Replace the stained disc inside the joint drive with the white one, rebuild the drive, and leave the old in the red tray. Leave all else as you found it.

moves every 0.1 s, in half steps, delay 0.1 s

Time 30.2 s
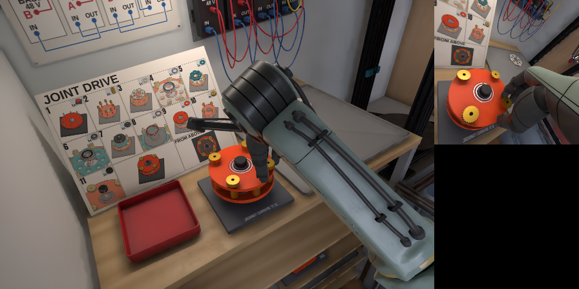C538 R508595353501600501534499594036t519532649i531584650m507592652r486548580e558577270

R528500549i500499500m500490498
R546498522i500503500m500497499
R549498493m500501500
R551500486
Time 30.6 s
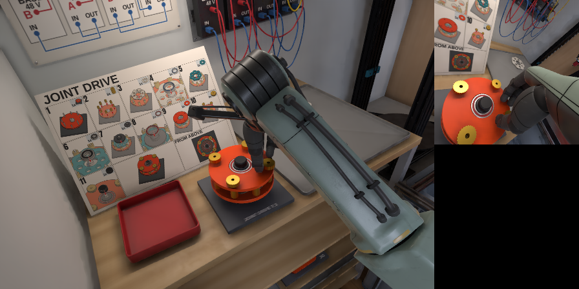C538 R510596360500600499533501594032t524528649i531579650m508579649r486548580e556576273

R532502487t493510499
R485502487t497510499
R458500486t500503499
R469500492t502500500
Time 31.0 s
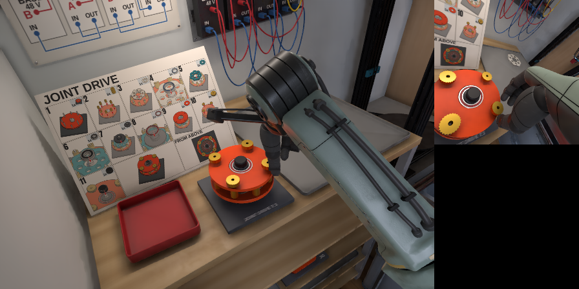C538 R515596356500600500533500594029t518532649i530581650m508581650r486548580e560577269

Rt502499500
hold
Rt500502500i500498500m500497500
Rt500504500i500497500m500495500
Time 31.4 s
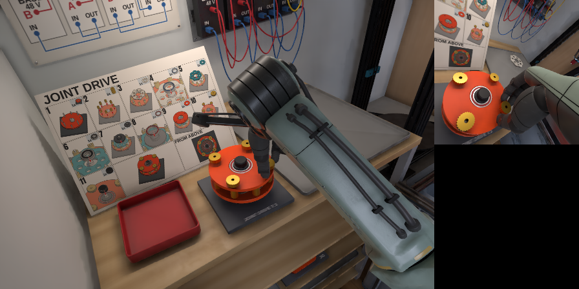C538 R511595355500600500533500594029t519532648i530581650m508581650r486548580e559577270

Ri500496500
Rt500504500i500496500m500495500
Rt500499500i500496500m500501500
Rt501504499i500499500m500498499
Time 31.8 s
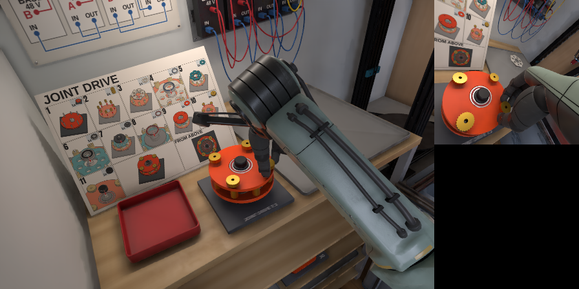C538 R511596355500600500533500594022t519535649i531577650m508577650r486548580e559577270

Rt502517495i499494498m500492497r500501497
Rt503524493i499491497m499489496r500500496
R500498500500498500500t502521493
R500496500500494500500t502521493i498490497m499489496r500500497
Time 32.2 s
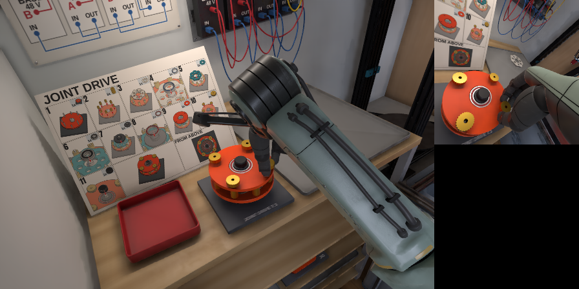C538 R511596355500600500533500594019t519538648i531576650m508575650r486549577e559577270

R500496500500486500500r500500497
R500498500500474500500r500500497
R500498500500466500500r500501497
R500498500500462500500t502524492i498488496m500488495r500501497
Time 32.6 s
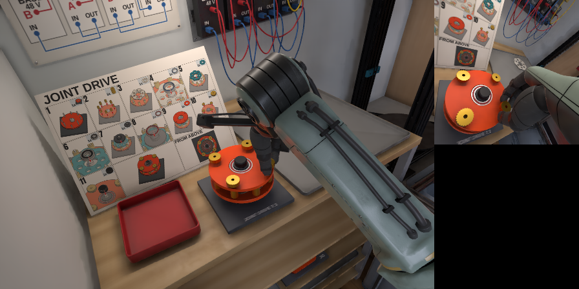C538 R511595355500600500522500598018t519538648i530576650m507575650r486548573e560577268

R500498500502462501500t503527490i498486495m500486494r500501497
R500498500502462501500t503530489i498485495m500485493r500501497
R500498500499462502500
R500494500499462502500r500501498
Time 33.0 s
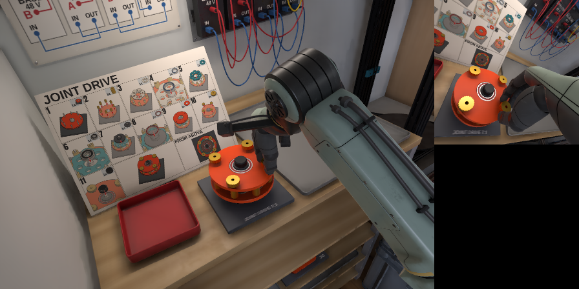C538 R511595355501600500493500600018t519538648i531575649m507575650r486550569e564577265

R500490500500466500500r500502499
R500488500500470500500
R500490500502478501500
R502494501502490501500
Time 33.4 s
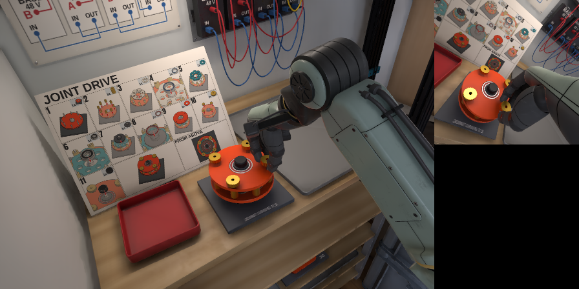C538 R511593355501600500466500594018t519539648i531575649m508575650r486552568e564577264

Rt504527490m500486494
Rt503520493i498490497m500489496r500500499
hold
R500498500t502517495i499491498m500491497
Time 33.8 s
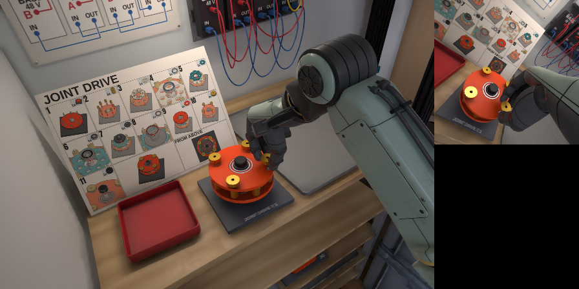C538 R511592355500600501462499593018t519538648i531575649m508575650r486552567e564577264

R500490500t502515496i499492498m500492497
R502484513t501513496i499493498
R507482542498500499500t501512497i499494498m499493497
R512486571t501511497
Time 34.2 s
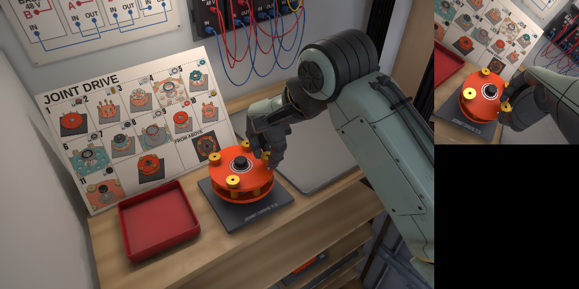C538 R511590356500600501462499593019t519538648i531575650m508575650r486552567e563577265

R514492591t502512497
R518500599t502513496
R520504599t502515496i498494498m500493497
R518510597502500501500i498493498
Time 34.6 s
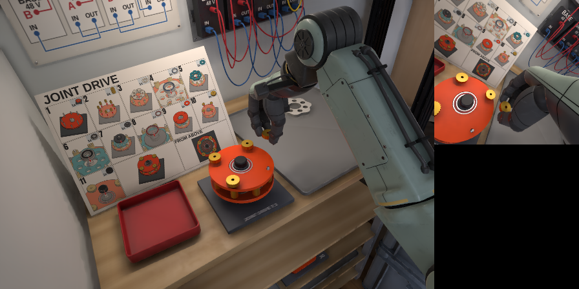C538 R514589375501600499462501593019t519537648i531575650m508575650r486552567e557575281

R516520596
R516532596
R515540594
R516542590502500501500
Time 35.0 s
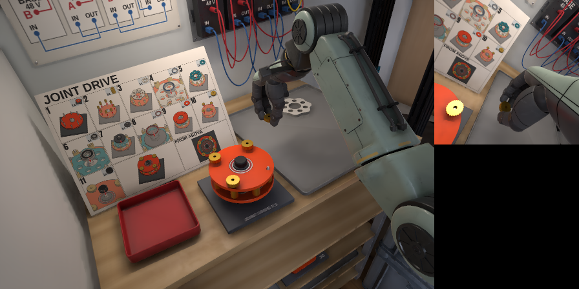C538 R518593396500600499462501592019t519537648i530576650m508575650r486552567e555572296

R516542590
R515546587
R513554580
R511558563
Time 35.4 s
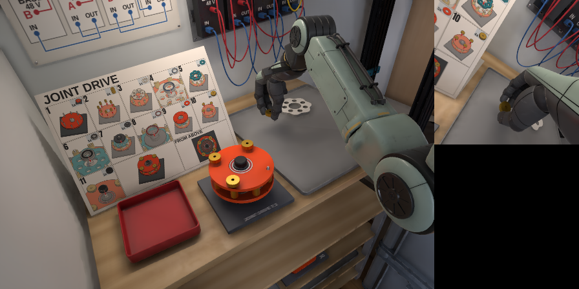C538 R521603416500600498462502592019t519537648i530576650m508575650r486552567e554566310

R505556535
R502546513
R499532502
R499520497
